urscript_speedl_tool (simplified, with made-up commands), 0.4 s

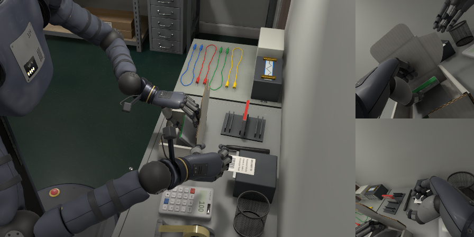R 92 726 684, 19 43 88, 98 0 -21, 34, tips 15 23 124, 21 71 125, 4 71 126, -12 72 122, -27 74 109. L 34 806 857, 51 84 -19, -81 55 21, 40, tips 15 -19 125, 21 -75 125, 4 -74 126, -13 -72 122, -28 -72 110. Camera 883, 0 67 74, 100 0 0

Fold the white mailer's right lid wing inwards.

right: speedl(in_tool([0.000, 0.000, 0.000, 0.00, 0.00, 0.00]), a=5)
right: rq_move(164)
right: set_thumb([0.000, 0.000, 0.000])
right: set_index([0.000, 0.000, 0.000])
right: set_middle([0.000, 0.000, 0.000])
right: set_ring([0.000, 0.000, 0.000])
right: set_little([0.000, 0.000, 0.000])
left: speedl(in_tool([0.001, 0.022, 0.014, -0.30, -0.16, -0.09]), a=5)
left: rq_move(120)
left: set_thumb([0.000, 0.000, 0.000])
left: set_index([0.000, 0.000, 0.000])
left: set_middle([0.000, 0.000, 0.000])
left: set_ring([0.000, 0.000, 0.000])
left: set_little([0.001, -0.006, -0.002])
